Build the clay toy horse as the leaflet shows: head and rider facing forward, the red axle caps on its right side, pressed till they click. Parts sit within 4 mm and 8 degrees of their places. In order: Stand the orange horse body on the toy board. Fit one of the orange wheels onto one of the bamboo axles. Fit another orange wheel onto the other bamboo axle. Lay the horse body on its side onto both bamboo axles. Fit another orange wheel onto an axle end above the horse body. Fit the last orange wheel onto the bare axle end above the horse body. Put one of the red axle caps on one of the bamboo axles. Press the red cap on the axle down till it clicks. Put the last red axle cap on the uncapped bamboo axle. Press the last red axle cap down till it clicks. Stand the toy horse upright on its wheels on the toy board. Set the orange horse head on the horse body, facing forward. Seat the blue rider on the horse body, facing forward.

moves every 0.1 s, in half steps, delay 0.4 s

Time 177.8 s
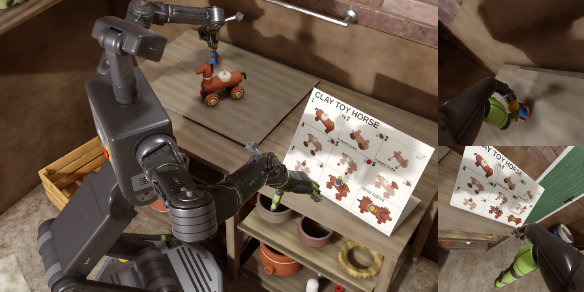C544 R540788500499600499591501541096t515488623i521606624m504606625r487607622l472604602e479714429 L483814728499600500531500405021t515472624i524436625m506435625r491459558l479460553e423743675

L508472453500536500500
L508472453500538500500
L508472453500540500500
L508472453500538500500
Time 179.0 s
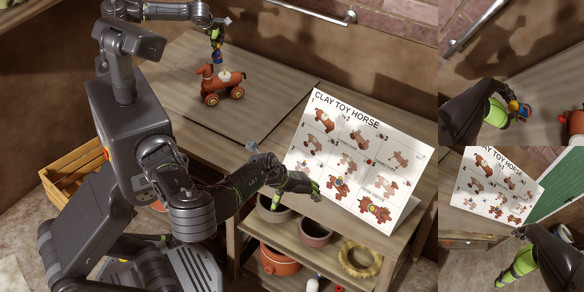C544 R540788500499600499591501541096t515488623i521606624m504606625r487607622l472604602e478714429 L488795702500600500458500409021t515472624i524436625m506435625r490458556l478459551e402741675

L508472453497538500500
L508474453498538501500
L509474454500538500500
L509472454500538500500
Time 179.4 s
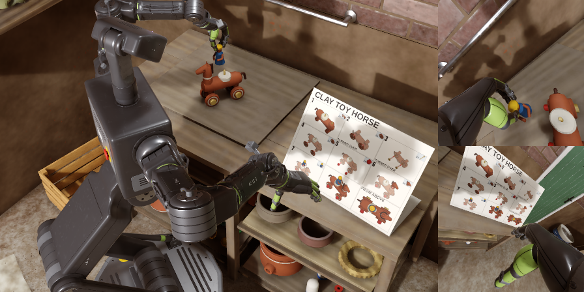C544 R540788500499600499591501541096t515488623i521606624m504606625r487607622l472604602e478714430 L490789692500600500433500426021t515472624i524436625m506435625r490458556l478459551e397741675

L509472454500538500500
L509474454499538498500
L507482458499534498500
L505490466500528500500
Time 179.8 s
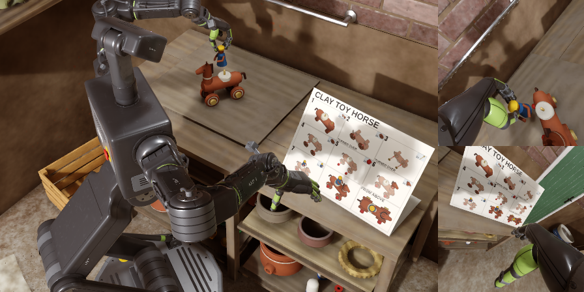C544 R540788500499600499591501541096t515488623i521606624m504606625r487607622l472604602e478714430 L492784681500600499414499449021t515472624i524436625m506435625r490458556l478459551e395741674

L504502478498516501500
L503508490498506501500
L500506497500502500500
hold
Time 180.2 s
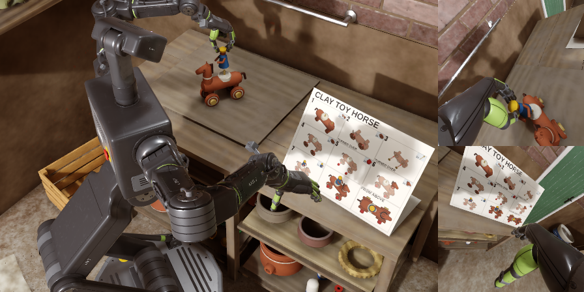C544 R540788500499600499591501541096t515488623i521606624m504606625r487607622l472604602e478714430 L494779672500600499404500473021t515472624i524436625m506435625r490458556l478459551e395740674

hold
Lt500483495i499509498m500510496r500499500l500499500
hold
hold
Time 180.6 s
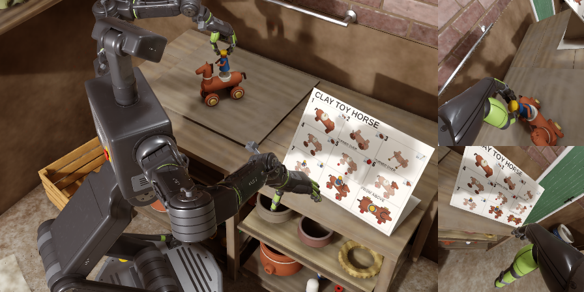C544 R540788500499600499591501541096t515488623i521606624m504606625r487607622l472604602e478714430 L495781670500600499402499479021t515472624i524436625m506435625r490458556l478459551e396740674

L500498500501502502500
L501502502502504503500
L503504500502504503500
L502506499
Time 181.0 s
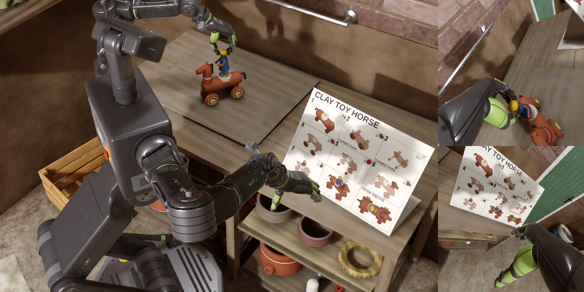C544 R540788500499600499591501541096t515488623i521606624m504606625r487607622l472604602e478714430 L495781670500600499402499478021t515472624i524436625m507435625r490457556l478458551e396740674

L500508500
L499510498
L499510498
L500508500
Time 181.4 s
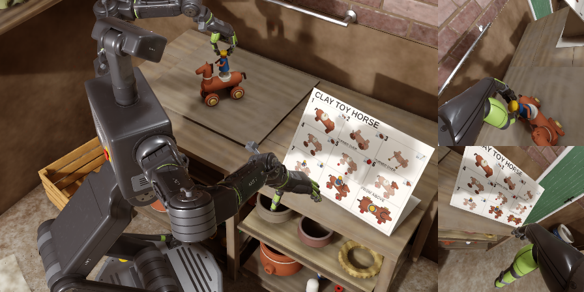C544 R540788500499600499591501541096t515488623i521606624m504606625r487607622l472604602e478714430 L495782670498600500402498481021t515472624i524436625m507435625r490457556l478458551e397740674

L500508500
L499508498
L499508498
L500508500
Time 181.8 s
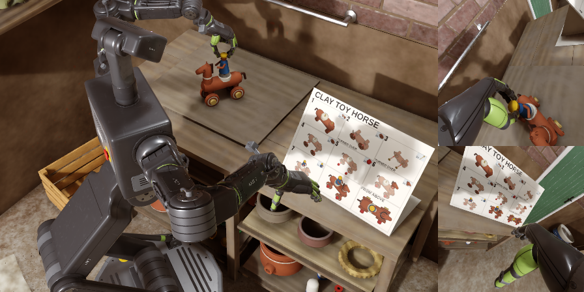C544 R540788500499600499591501541096t515488623i521606624m504606625r487607622l472604602e478714430 L495784670498600500402498481021t515472624i524436625m507435625r490457556l478458551e397741674

L500508500
L500506500t502482495i498509497
L500504500
hold
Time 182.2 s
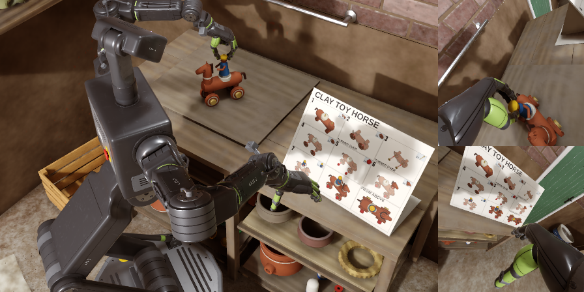C544 R540788500499600499591501541096t515488623i521606624m504606625r487607622l472604602e478714430 L495786670498600500402498481021t515472624i524436625m507435625r490457556l478458551e397741675

hold
Lt501491498i499504499m499505498
Lt500501500i501500500m500501500
Lt500502500i500498500m500498500
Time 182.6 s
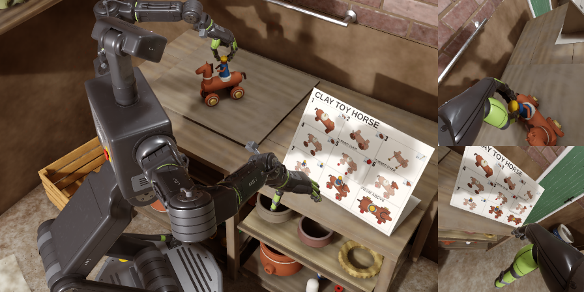C544 R540788500499600499591501541096t515488623i521606624m504606625r487607622l472604602e478714430 L495788670498600500402498481021t515472624i524437625m507435625r490457556l478458551e397742675

Lt500504500i500496500m501496500
hold
hold
Li500497500m500499500r500501502l501502502
Lm499499500r500502506l500501503
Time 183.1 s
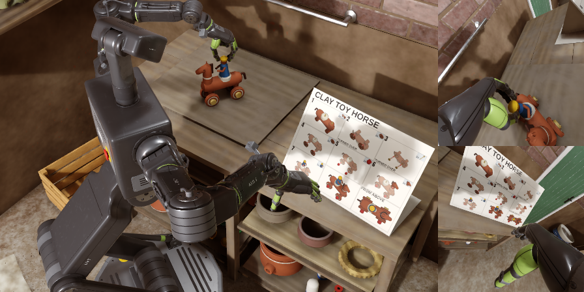C544 R540788500499600499591501541096t515488623i521606624m504606625r487607622l472604602e478714430 L495788670498600500402498481025t515474624i524435625m507433625r490457556l478458551e397742675

L499494498r500501505l501502505
L499484498r500501503l500501503
L496468495t501512500i500488500m500488500r500500502
L490452490t501524500i500476500m500476500r500500502l500500502
L480438482500502500500r500500502e488490497
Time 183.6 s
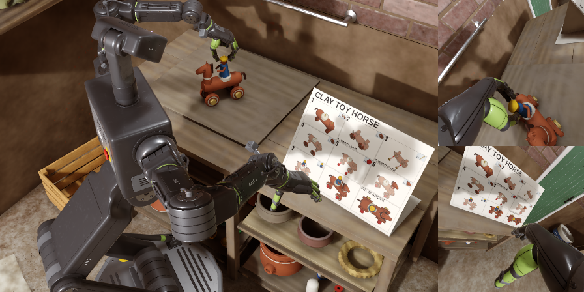C544 R540788500499600499591501541096t515488623i521606624m504606625r487607622l472604602e478714430 L495788670498600500402498481031t514477624i524431625m507430625r490459558l478459553e397742675

L471426474t500514500r500500502e482488496
L464426467500500500500r500500502l500500502e482494496
L459434463r500500502e482498496
L454450460e476502495
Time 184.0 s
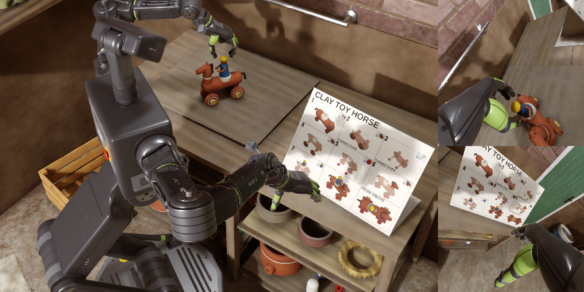C544 R540788500499600499591501541096t515488623i521606624m504606625r487607622l472604602e478714430 L494782669498600500402498481053t515487624i524419626m507419625r490459562l478460556e396741674

L450470457l501501501
L455486461
L467494472
L483498483
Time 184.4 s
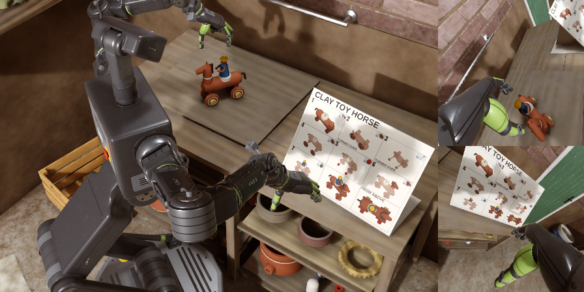C544 R540788500499600499591501541096t515488623i521606624m504606625r487607622l472604602e479714429 L486766662499600501402499481080t515501624i524406625m506406625r490459565l478460559e392740673

L494500492
L499500498
hold
hold
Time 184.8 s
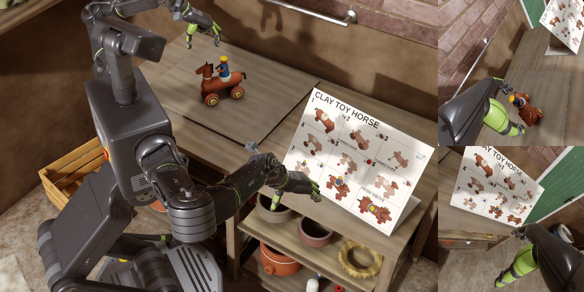C544 R540788500499600499591501541096t515488623i521606624m504606625r487607622l472604602e478714429 L477762654499600501402499481080t515501624i524406625m506406625r490459566l479461560e387742672

hold
hold
L503500500
hold
L501500502
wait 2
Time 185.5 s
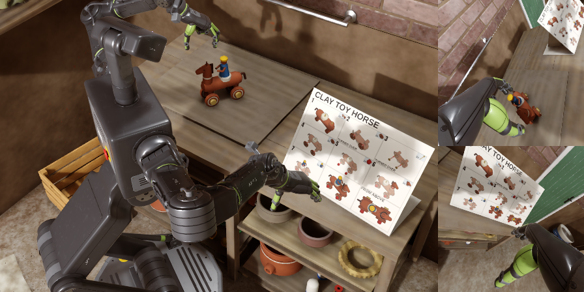C544 R540788500499600499591501541096t515488623i521606624m504606625r487607622l472604602e478714429 L476762653498600500402498481080t515501624i524406625m506406625r490459566l479461560e387743672

hold
hold
hold
hold
